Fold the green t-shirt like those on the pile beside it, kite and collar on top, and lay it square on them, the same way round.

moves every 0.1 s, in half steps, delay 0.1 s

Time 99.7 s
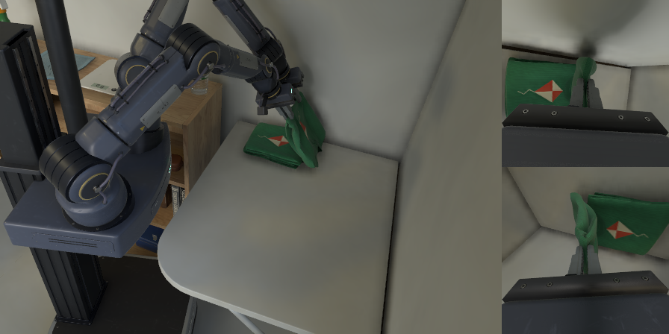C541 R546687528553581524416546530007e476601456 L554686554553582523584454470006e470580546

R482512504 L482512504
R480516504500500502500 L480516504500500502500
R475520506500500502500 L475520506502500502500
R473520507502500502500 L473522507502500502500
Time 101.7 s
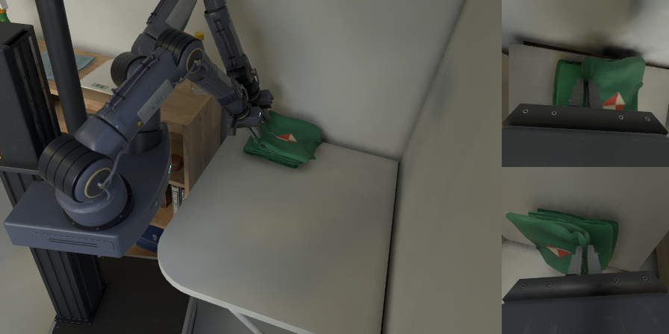C541 R522713537546585526413538531007e467610471 L531713563546585525587462469006e472592560

hold
hold
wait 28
R502492496 L502492496
R507484495 L507484495498500500500
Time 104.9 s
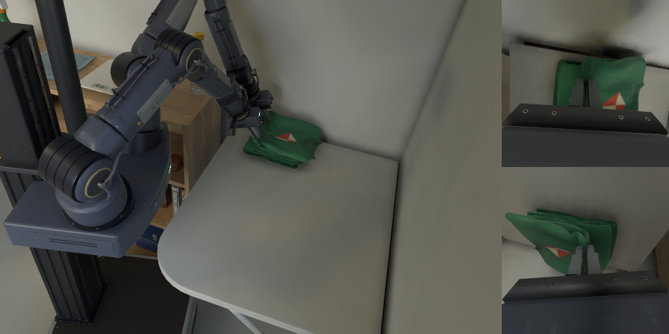C541 R522713537546585526413538531007e467610471 L531713563546585526587462469006e472592560

R511478491502500500500 L509478493
R513476489502498498500 L511474491498502500500
R515474489 L513472489
R515472489 L515470489498502500500
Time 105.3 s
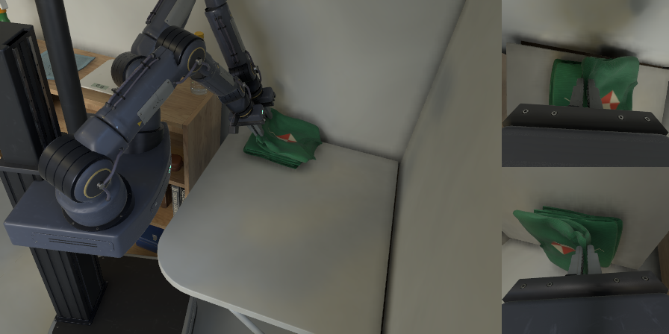C541 R525709536546584527413538531007e468607468 L533709561546586524587462469006e472589557

R517470488502500498500 L517468488496502502500
R519468486 L519466488
R521466486502500498500 L521464486496502500500
R523464486502500498500 L521464486496502500500
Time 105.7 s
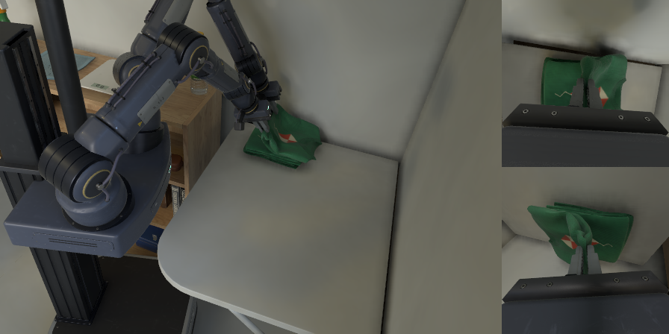C541 R529703533547584528413538531007e470604464 L538702559545586522587462469006e472583549

R526464484502500498500 L523460486496502500500e499480468
R528462485502498496500 L526460484494502499500
R528462483502498496500 L528460483494502499500
R528460483502498496500 L528460483494502499500
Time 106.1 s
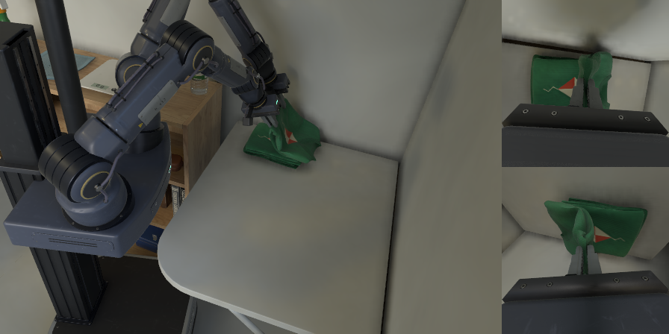C541 R535696530548583530413539531007e473600459 L544694556546587518586460469006e470579544

R532460481502500496500 L530456481494502499500
R534460481502500496500 L530458481494502499500
R534464479502498496500 L530460481494502499500
R534464479502498496500 L532460481494504499500
